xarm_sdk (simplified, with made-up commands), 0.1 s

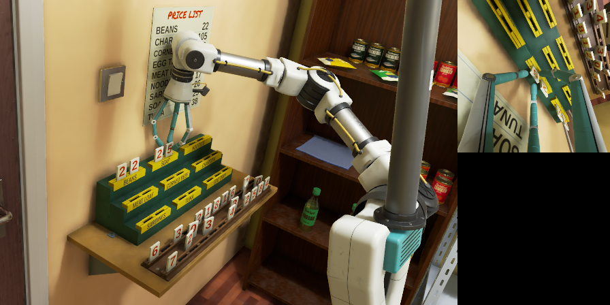R 731 -53 176, 8 2 -100, -65 76 -4, 29, tips 0 -21 200, 18 10 199, -18 10 199. Base. Camera -80 733 711, 54 -72 -43, -74 -65 17
arm.set_servo_cartesian([731.5, -52.7, 175.8, -177.8, 4.2, -139.6])
arm.set_gripper_position(139)
arm.move_thumb(0.0, -20.9, 199.6)
arm.move_index(17.7, 10.4, 199.4)
arm.move_middle(-18.0, 10.4, 199.3)
base.move(0.0, 0.0, 0.0)

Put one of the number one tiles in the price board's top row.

arm.set_servo_cartesian([728.7, -51.8, 198.5, -177.8, 4.4, -139.6])
arm.set_gripper_position(142)
arm.move_thumb(0.0, -21.5, 199.8)
arm.move_index(17.5, 10.5, 199.3)
arm.move_middle(-18.8, 11.0, 199.9)
